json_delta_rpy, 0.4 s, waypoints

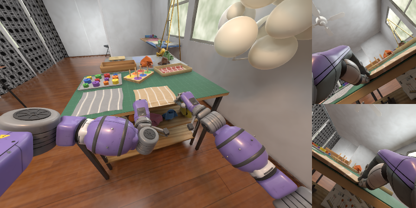R 697 -117 20, 73 35 -59, 54 25 81, 0, tips 14 40 125, 22 48 125, 4 49 126, -12 46 122. L 640 71 21, 78 20 -59, -57 -15 -81, 0, tips 14 -39 125, 22 -51 126, 7 -49 125, -12 -47 122. Base. Head 0 37. Camera 220 0 360, 80 0 -60, 0 -100 0

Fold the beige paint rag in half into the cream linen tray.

{"right": {"position": {"x": 14.2, "y": 8.2, "z": 36.2}, "rotation": {"roll": -0.9, "pitch": 2.3, "yaw": -2.5}, "thumb": {"thumb_x": 5.4, "thumb_y": 38.5, "thumb_z": -20.9}, "index": {"index_x": -4.4, "index_y": -21.2, "index_z": -11.4}, "middle": {"middle_x": 1.3, "middle_y": -13.2, "middle_z": -7.9}}, "left": {"position": {"x": 10.2, "y": 1.9, "z": 35.4}, "rotation": {"roll": -0.6, "pitch": 2.4, "yaw": -1.0}, "thumb": {"thumb_x": 6.0, "thumb_y": -40.1, "thumb_z": -20.8}, "index": {"index_x": -3.4, "index_y": 24.6, "index_z": -11.9}, "middle": {"middle_x": -2.2, "middle_y": 9.4, "middle_z": -5.3}, "ring": {"ring_x": 0.0, "ring_y": -0.5, "ring_z": 0.0}}, "base": {"forward": -0.1, "left": 0.0, "turn_left": 0.0}, "head": {"pan": 0.1, "tilt": 0.0}}
